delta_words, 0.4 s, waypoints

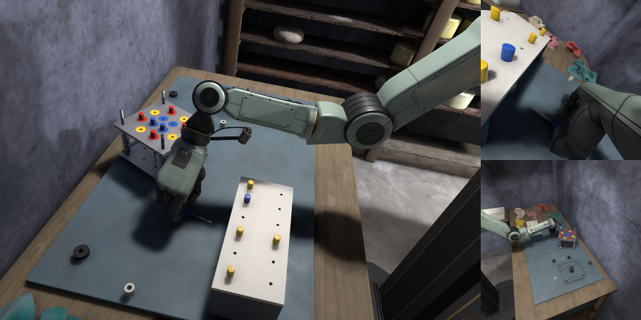R -59 587 481, 0 100 0, -43 0 -90, 10, tips 22 36 129, 24 77 131, 8 53 89, -13 48 79. Base. Camera 1493, 8 66 75, 99 -12 0

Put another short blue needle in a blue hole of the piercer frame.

R up 40 tipaway 0 open 1t500500500i500500500m500500500r500500499 B500500500
